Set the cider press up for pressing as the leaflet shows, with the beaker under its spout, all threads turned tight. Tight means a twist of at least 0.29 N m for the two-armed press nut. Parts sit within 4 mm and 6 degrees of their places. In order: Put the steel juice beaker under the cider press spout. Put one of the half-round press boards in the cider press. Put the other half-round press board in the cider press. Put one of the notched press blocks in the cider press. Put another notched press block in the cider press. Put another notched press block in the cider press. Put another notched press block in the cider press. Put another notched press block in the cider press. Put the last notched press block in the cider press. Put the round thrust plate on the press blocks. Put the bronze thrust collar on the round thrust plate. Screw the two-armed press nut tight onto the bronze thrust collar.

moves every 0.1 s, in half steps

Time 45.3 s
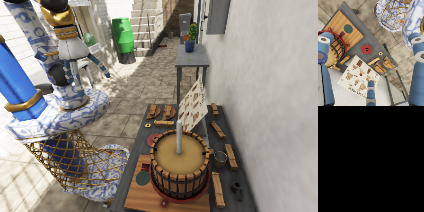C535 R429550370501600500482500598142t500418647i571541647m429541647e364476420

hold
B502500500
B508498500
B517497500
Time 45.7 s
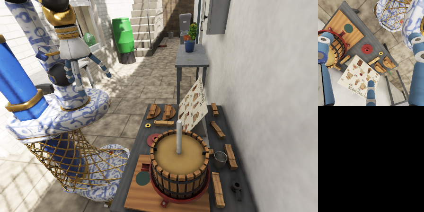C535 R430550370501600500482500598142t500418647i571541647m429541647e365476420

B525495500
B532494500
B538493499
B543492499
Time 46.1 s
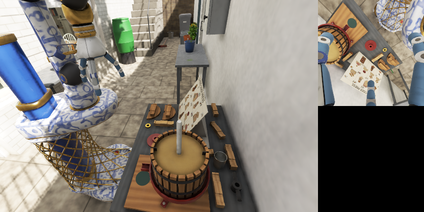C535 R445550370501600500482500598142t500418647i571541647m429541647e378476420

B546491500
B548491500
B548491500
B546491499
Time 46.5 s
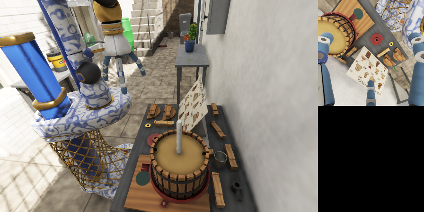C535 R466550370501600500482500598142t500418647i571541647m429541647e399476420

B543491499
B540492500
B534493500
B527495500
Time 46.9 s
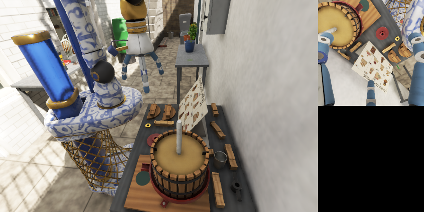C535 R483550370500600500482500598142t500418647i571541647m429541647e416476419

B520497500
B512498500
hold
hold
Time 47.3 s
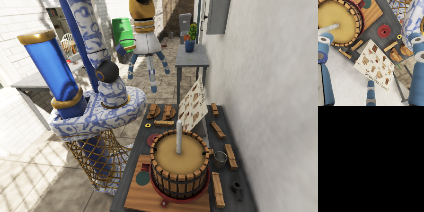C535 R487550369500600500482500598142t500418647i571541647m429541647e422476419

hold
hold
hold
hold
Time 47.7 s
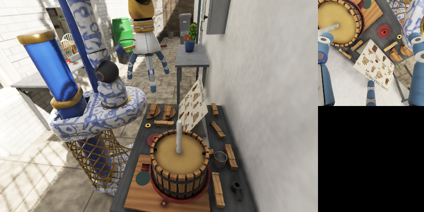C535 R487550370501600500482500598142t500418647i571541647m429541647e422476419

R510478503t500504500i496498500m504498500
R523456503500504500500t500510500i492495500m508495500
R548450506500512500500t500512500i490494500m510494500
R573458510500518500500t500510500i491495500m509495500
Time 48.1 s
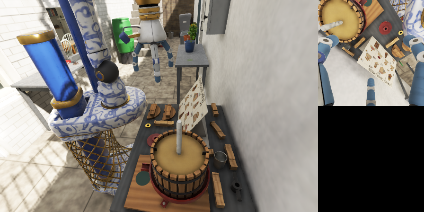C535 R494541371501600500488500599127t500429647i562536647m438536647e425475418

R599476516500526500500t500507500i491495500m509495500
R616496518500532500500t500506500i491495500m509495500
R623518519501536498500t500505500i491495500m509495500
R623536519501538498500t500506500i491495500m509495500
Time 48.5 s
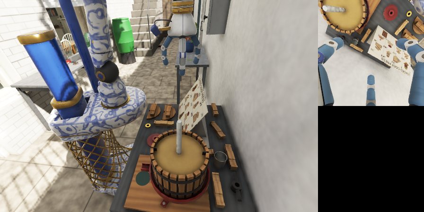C535 R518542374500600500512500599106t500436647i552530647m448530647e442476413

R618548519499540497500t500507500i491495500m509495500
R616558518499542497500t500508500i490494500m509494500
R614564519499542497500t500508500i491495500m509495500
R609570519501540498500t500508500i496498500m504498500
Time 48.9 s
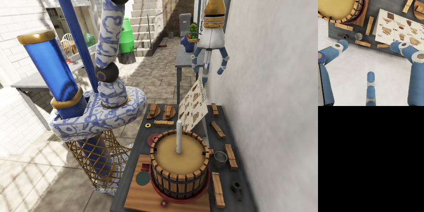C535 R542554378500600500541500591084t500446647i541524647m458524647e464483409

R606576517500536496500t500508500i497498500m504498500
R597580515500534496500t500508500
R581580512499530497500t500501500i494496499m507496499
R563578509499522497500t500508498i484491496m516491496
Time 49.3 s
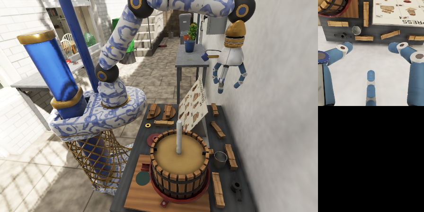C535 R561571381500600500561500579073t500452647i538522647m463522647e482495407

R538566505499512497500t500502499i498499499m502499499
R518550504501506498500t500502500i504502501m496502501
R506528501m491505502
Ri505503501
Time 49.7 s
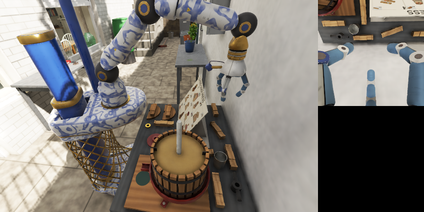C535 R565580382501600500564499577072t500455647i538522647m463522647e488500407

R500502500
hold
R498496499
R498480490
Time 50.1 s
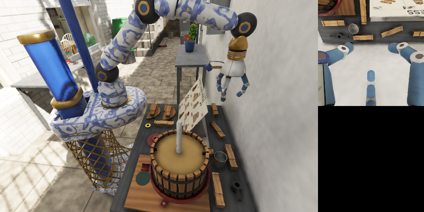C535 R565579382501600500564499577074t500455647i539522647m461522647e488500407

R500466478
R499468457
R499482439500502500500
R499508430500504500500
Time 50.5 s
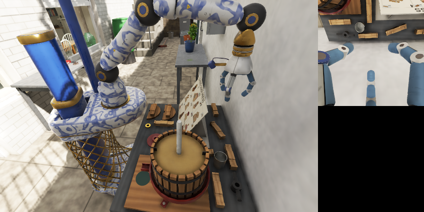C535 R565574372501600500565499576074t500455647i539522647m461522647e488501403

R501536431500506500500
R499570439500506500500
R498598450498506499500
R497614465498508499500
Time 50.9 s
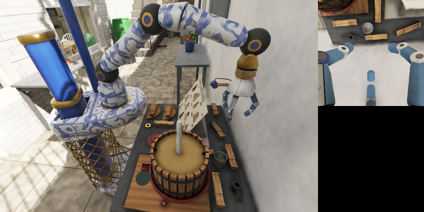C535 R565591360501600500568499573074t500455647i539522647m461522647e492508396

R497622479500510500500
R496628489501510498500
R496628494499508497500
R496628498498508499500
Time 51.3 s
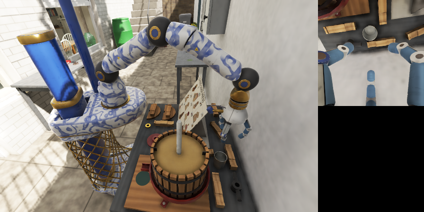C535 R564618357501600501573499568074t500455647i539522647m461522647e498517392

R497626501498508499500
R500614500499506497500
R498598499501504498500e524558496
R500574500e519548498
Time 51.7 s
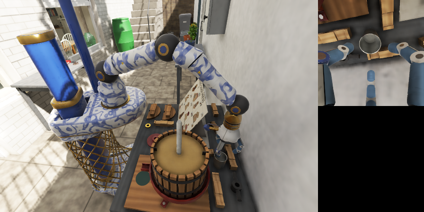C535 R563642357501600501576499565074t500455647i539522647m461522647e504531390

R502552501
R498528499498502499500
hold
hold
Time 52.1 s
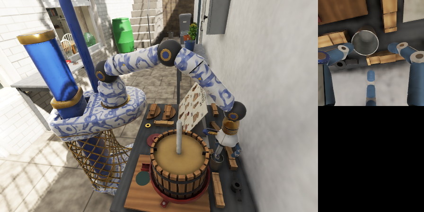C535 R563647357501600500576499565074t500455647i539522647m461522647e505535390

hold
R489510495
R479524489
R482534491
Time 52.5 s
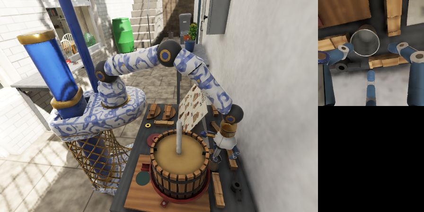C535 R560650355501600500576499565074t500455647i539522647m461522647e505536389

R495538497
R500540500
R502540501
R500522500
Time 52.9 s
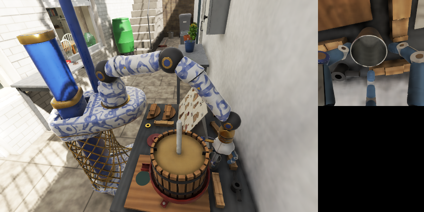C535 R560658355501600500576499565074t500455647i539522647m461522647e506542388

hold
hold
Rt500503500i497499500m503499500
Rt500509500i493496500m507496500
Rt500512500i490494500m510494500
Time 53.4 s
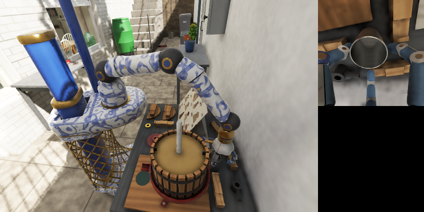C535 R560659355501600500576499565069t500457647i537522647m463521647e506542387

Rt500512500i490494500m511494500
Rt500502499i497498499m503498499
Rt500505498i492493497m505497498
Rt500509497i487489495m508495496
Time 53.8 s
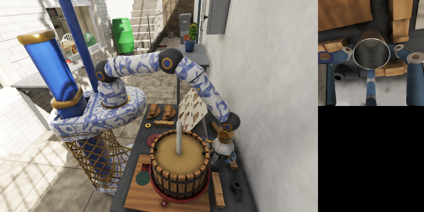C535 R560659355501600500576499565057t500462647i532521647m472517646e506542387

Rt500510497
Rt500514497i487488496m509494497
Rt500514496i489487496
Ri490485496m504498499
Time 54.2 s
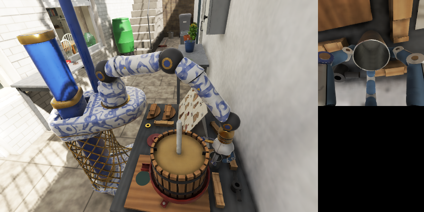C535 R560659355501600500576499565046t500464647i528522646m481511643e506542387

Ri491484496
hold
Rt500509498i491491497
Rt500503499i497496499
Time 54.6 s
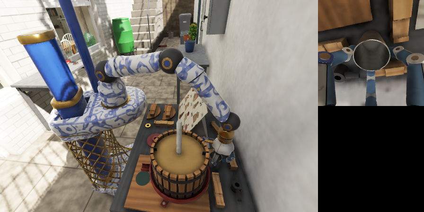C535 R560659355501600500576499565045t500464646i528522646m483510642e506542387

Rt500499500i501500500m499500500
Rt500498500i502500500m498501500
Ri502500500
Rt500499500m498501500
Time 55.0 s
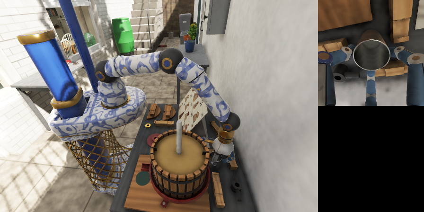C535 R560659355501600500576499565049t500462647i530524646m482511642e506542387

Rt500498500i502501500m497501501
R500498500t500491500i508502500m486508503
R500494500i509501500m483510503
R500484500t500495500i507499500m484509503
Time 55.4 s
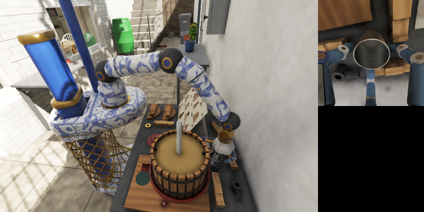C535 R560658355501600500576499565068t500454647i537525646m469518645e506542387

R500472500t500501500i503498500m490506502
R499458502t500501500
R502442505t500501500
R512424517m499501500
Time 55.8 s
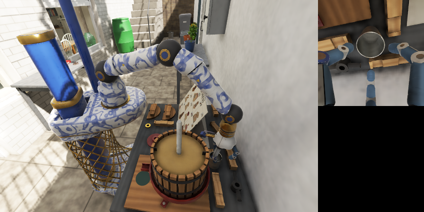C535 R561647356502600500576499565073t500455647i539523646m462522647e505535389

R521412529
R521408529
R515410519
R499428497
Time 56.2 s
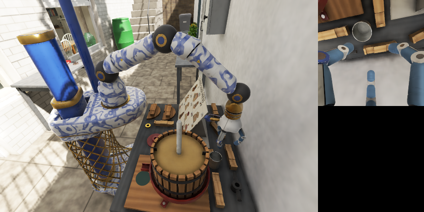C535 R565628361502600500576499565074t500455647i539523646m461522647e502524394

R485452477
R476480463
R473506460
R478534469
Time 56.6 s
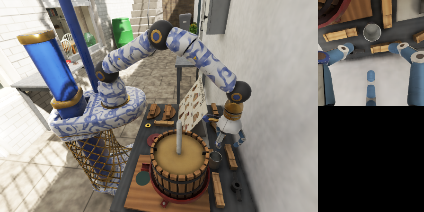C535 R560626354502600500576499565074t500455647i539523646m461522647e499520391

R486558484
R497576501
R508584515
R512574517
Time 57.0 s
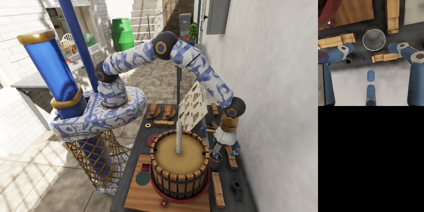C535 R560642355501600500576499565074t500455647i539523646m461522647e502528388

R507554513
R502528505
hold
hold
hold
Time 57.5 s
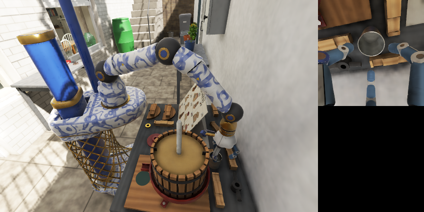C535 R560647356501600500576499565074t500455647i539523646m461522647e504533388

hold
R489512504
R479524507
R484534505
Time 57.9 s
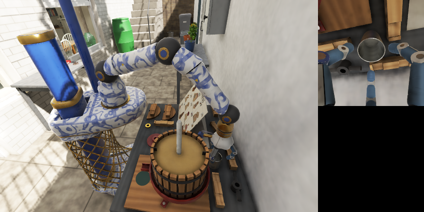C535 R557651356501600500576499565074t500455647i539523646m461522647e504533388

R495538502
R500540500
R500534500
R500520500
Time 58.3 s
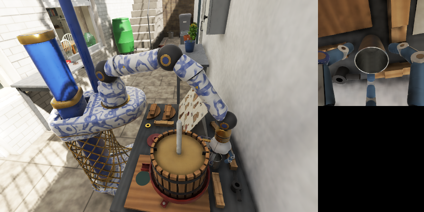C535 R557659356501600500576499565074t500455647i539523646m461522647e505539387

hold
hold
Rt500503500i498498500m502499500
Rt500508500i493495500m507496500
Rt500512500i490494500m510494500
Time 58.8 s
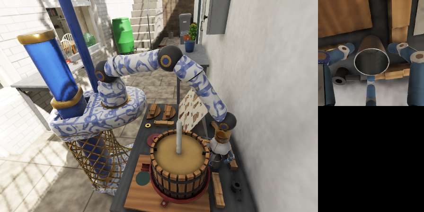C535 R557659356501600500576499565069t500458647i537522646m463521647e505539387

Rt500512500i490494500m510494500
Rt500502500i497498500m503498500
Rt500503498i495496498m505497498
Rt500506497i490494496m509495496
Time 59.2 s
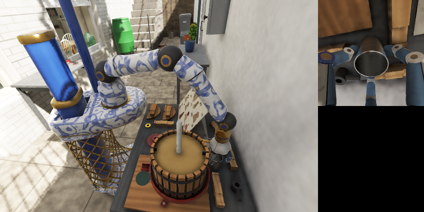C535 R557659356501600500576499565053t500465647i530517647m470517647e505539387

Rt500509497i488493496m511494496
Rt500511498i487493496m513493496
Ri487493496
hold
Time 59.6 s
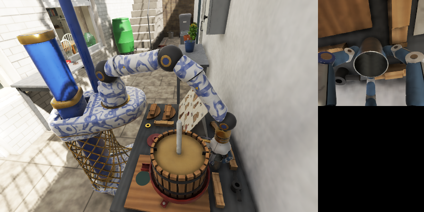C535 R557659356501600500576499565049t500467646i529516646m472516646e505539387

hold
hold
R499478502e499484511
R499454502
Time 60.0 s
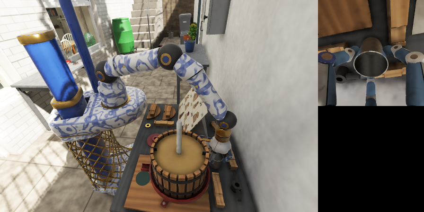C535 R557656357502600500576499565049t500468646i529516646m472516646e505538388

R496428503
R496410504
R493390510
R487374516
